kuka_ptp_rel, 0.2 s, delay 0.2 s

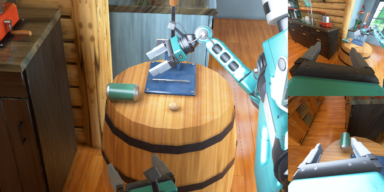R joints -10 38 50 107 -108 75 -36, 410 -531 190, 84 12 -52, 20 -98 9, 94. L joints 4 24 2 137 -100 61 -33, 391 92 284, 48 -88 -7, -88 -47 -7, 94. Torso joints 224. Camera 285 769 943, 10 -82 -57, -99 -11 -1

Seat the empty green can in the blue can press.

R: PTP_REL {A1 1.80, A2 1.91, A3 -4.84, A4 -5.31, A5 -4.11, A6 -0.92, A7 3.79}
